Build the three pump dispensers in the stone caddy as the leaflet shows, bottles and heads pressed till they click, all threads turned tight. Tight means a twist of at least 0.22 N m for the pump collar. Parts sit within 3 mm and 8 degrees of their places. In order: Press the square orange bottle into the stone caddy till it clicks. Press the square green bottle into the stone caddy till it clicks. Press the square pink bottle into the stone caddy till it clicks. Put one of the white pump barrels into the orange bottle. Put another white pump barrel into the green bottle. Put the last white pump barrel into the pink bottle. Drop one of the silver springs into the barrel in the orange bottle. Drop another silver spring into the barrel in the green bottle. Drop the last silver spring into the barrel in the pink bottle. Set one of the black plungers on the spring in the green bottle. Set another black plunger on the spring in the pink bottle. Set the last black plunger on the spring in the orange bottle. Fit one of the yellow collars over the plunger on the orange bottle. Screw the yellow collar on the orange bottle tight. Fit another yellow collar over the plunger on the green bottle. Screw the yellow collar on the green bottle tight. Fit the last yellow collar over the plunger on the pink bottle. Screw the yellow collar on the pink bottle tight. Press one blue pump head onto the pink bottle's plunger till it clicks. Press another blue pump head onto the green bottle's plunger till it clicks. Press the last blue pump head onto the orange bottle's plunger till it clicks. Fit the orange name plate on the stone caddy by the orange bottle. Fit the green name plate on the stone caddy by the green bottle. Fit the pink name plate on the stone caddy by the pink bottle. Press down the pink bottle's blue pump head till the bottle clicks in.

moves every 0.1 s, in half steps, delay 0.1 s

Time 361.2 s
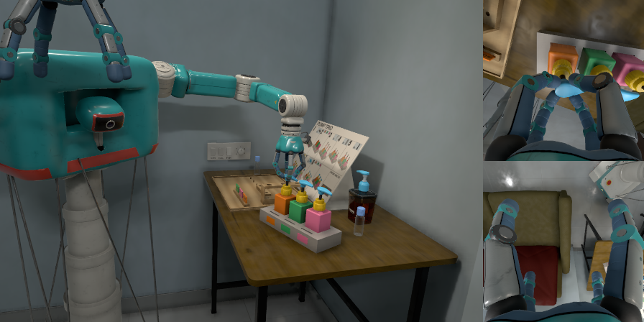C515 R450501354500600500553500585126t500427623i572500623m500572623r428500623e382469359 L536577505500600496600500503020t500518622i514500621m500485622r480500622e503514571

L499520501501494501500
L499520501501512501500
L499520501501526501500
L499520501500532503500
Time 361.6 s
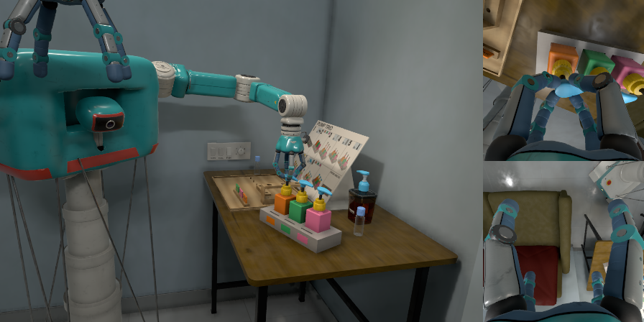C515 R450501354500600500553500585126t500427623i572500623m500572623r428500623e382469359 L537577505500600496600500497020t500518622i514500621m500485622r480500622e503514571

L499520501500530503500
L499520501501518501500
L499520501501508501500
hold
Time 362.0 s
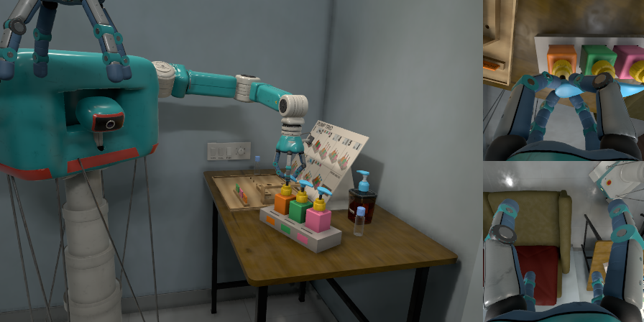C515 R450501354500600500553500585126t500427623i572500623m500572623r428500623e382469359 L537577505499600496598500483020t500518622i514500621m500485622r480500622e503514571

hold
L499504501
L499490501e501488499
L499486501497500497500
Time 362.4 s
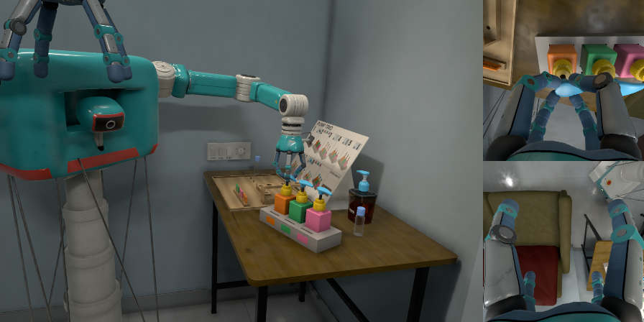C515 R451501354500600500552500585126t500427623i572500623m500572623r428500623e382469359 L537577505498600496598501482020t500518622i514500621m500485622r480500622e503513571

L494482503491500494500t500488494i485500492m500516491r518500491
L496482504t500490496i488500494m500514494r515500494
L499488501
Lt500488494i486500492m500516491r517500492
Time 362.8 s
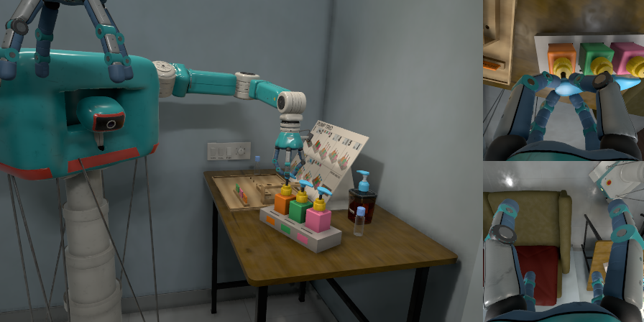C515 R451501354500600500553500585126t500427623i572500623m500572623r428500623e382469359 L536575506500600493598498482021t500519623i514500622m500484623r479500623e502512573

Lt500487493i484500490m500518489r520500490
L499490501t500485493i482500489m500520488r521500489
hold
L499494501
